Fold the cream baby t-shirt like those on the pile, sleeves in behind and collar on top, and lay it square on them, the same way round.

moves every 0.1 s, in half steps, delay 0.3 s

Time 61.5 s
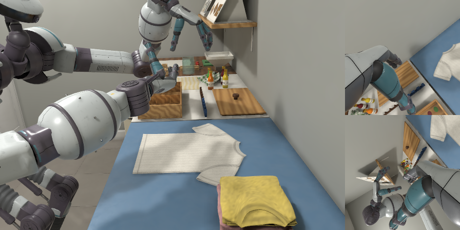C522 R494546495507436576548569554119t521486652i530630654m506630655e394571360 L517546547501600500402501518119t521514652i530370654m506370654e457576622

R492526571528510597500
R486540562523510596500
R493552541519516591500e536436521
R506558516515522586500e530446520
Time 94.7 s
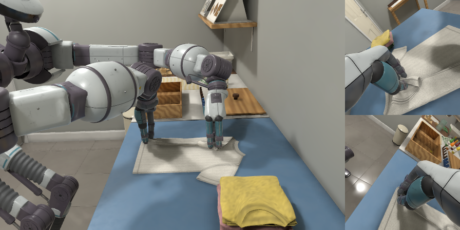C522 R473612481499599490503510599017t521539653i530575655m506577655e411548370 L530612467500600496504504600020t521463654i530423654m506423654e472561588

L500498507
hold
hold
hold
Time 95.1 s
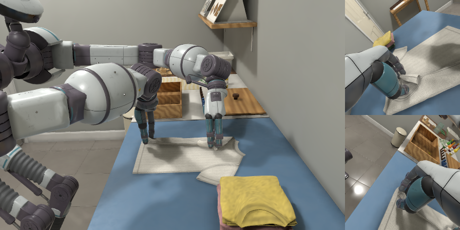C522 R473612482500600493503507600024t521536653i530580655m506581654e411549369 L530611468500600493503507600031t521468653i530416654m506417654e471561591

R499500494 L499494502497500501500
R498500489 L499488504493500500500
R499500483 L500482507490500501500
R499500480 L500480507487500501500
R500502478 L502480508487500501500
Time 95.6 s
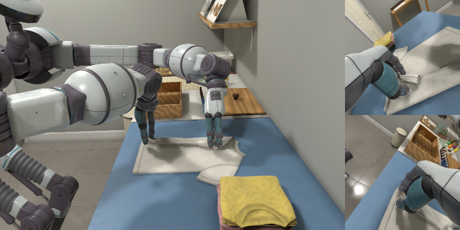C522 R473612481500600493503507600024t521536653i530580655m506581654e410549368 L530610469500600491503509600031t521468653i530416654m506417654e471561593

R500502478e484496487 L502480508488500500500
R500500481 L500482507490500501500
R500500486 L500484507492500502500
R498500492
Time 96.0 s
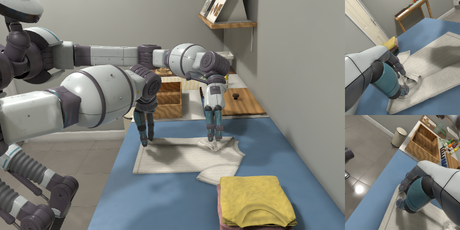C522 R473612477500600493503507600024t521536653i530581655m506581654e407550366 L530606470500599483503517599031t521468653i530416654m506417654e470564597

hold
R501500498
hold
hold
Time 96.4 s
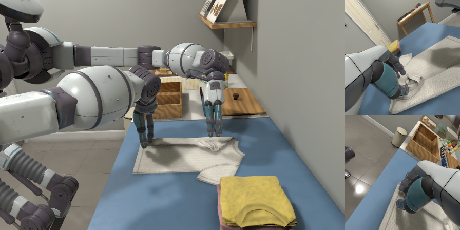C522 R473612475500600493503507600024t521536653i530581655m506581654e406549365 L530604471499598479503521598031t521468653i530416654m506417654e469565598

hold
R500496500506500499500 L502508494498500499500
R499492497508500498500 L504518491
R501490496510500499500 L506526487497500501500
R499490497509500501500 L508524488496500499500e501512491
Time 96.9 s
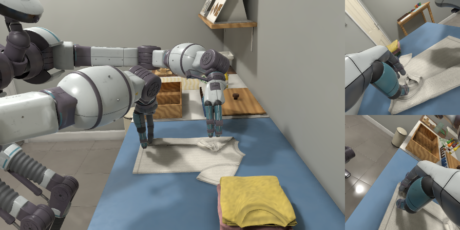C522 R473612475500600494503506600024t521536653i530581655m506581654e405550365 L530604470499598479503521598031t521468653i530416654m506417654e469565598

R499492497511500502500 L507524490496500499500
R499490497510500499500 L503522488
R499490497510500499500 L498514482497500501500
R499490497510500499500 L491504477
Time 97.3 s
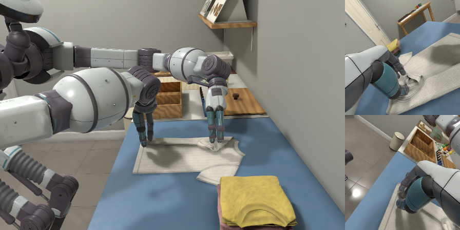C522 R473610474500600501503499600024t521536653i530581655m506581654e403552363 L532609468499597477503523597031t521468653i530416654m506417654e469568596

R501490498507500500500 L487500475
R500486500504500501500 L487500475
R499484502 L487500475
R500486500503500499500 L487500475
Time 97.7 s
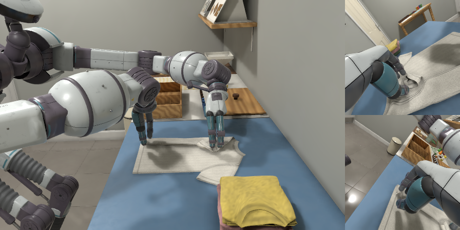C522 R473607474500600507503493600024t521536653i530581655m506581654e400553361 L530611463499597476503524597031t521468653i530416654m506417654e469570594

R500486500e497490498 L487500472
R501486498 L487500472
R500484500502500501500 L486500474
R500486500 L485502476e505490489
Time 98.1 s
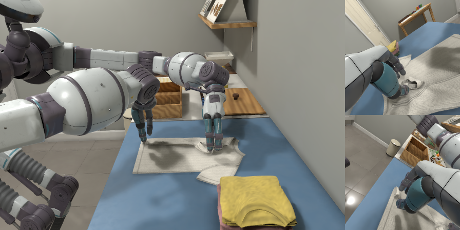C522 R473604474501600509503491600024t521536653i530581655m506581654e399553361 L528611458499597476503524597031t521468653i530416654m506417654e470570591

R500486500503500499500 L486502474e504492486
R500488500 L487498475
R498492499 L491500485
hold
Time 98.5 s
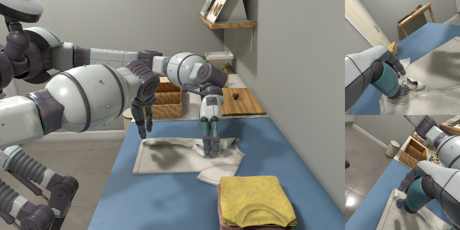C522 R473601474500600510503490599024t521536653i530581655m506581654e399552361 L525611453499597476503524597031t521468653i530416654m506417654e471568588

hold
R502500501
hold
hold
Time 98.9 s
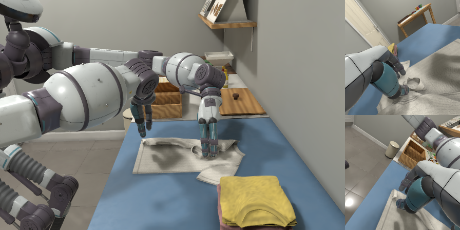C522 R473600474501599510503490599024t521536653i530581655m506581654e399551361 L524611451499597476503524597031t521468653i530416654m506417654e471569587

hold
L498496503508508498500t500501500i500499500m500498500
L494490506516514498500t500503500i500497500m500497500
L492484505520518499500m500497500
L491486506520518499500
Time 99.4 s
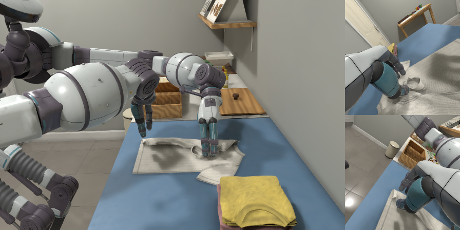C522 R473600474501599510503490599024t521536653i530581655m506581654e399551361 L524611451499597476503524597032t521468653i530416654m506417654e471568586

L490494505518518498500
L488502504517516496500
L489506502516516498500
L491506503514516497500
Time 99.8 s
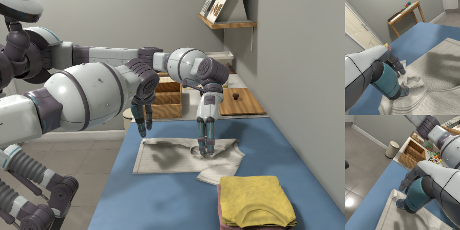C522 R473600474501599510503490599024t521536653i530581655m506581654e399551361 L522609453498599489516511598037t521471653i530413655m506413655e473562580

L493510500514516497500
L496512499512512496500e504482476
L498512499509510497500
L499512497508508498500
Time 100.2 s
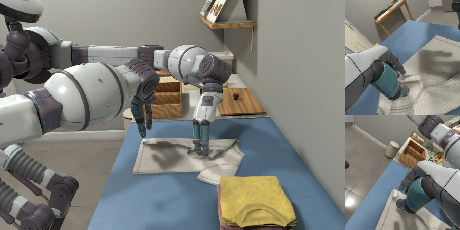C522 R473600474501599510503490599024t521536653i530581655m506581654e399551361 L520610454500600499527501596037t521471653i530413655m506413655e474560575

L499508497506506499500
hold
hold
hold
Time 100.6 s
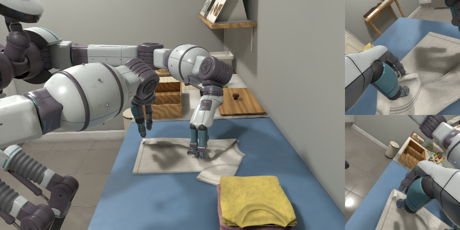C522 R473600474501599510503490599024t521536653i530581655m506581654e399551361 L520613454502600506533494594037t521471653i530413655m506413655e474558570

hold
L499500497t500497500i500501500m500501500
L497502493t500494500i500504500m500505500
L497502491t500494500i500505500
L497502491t500495500i500505500m500505500
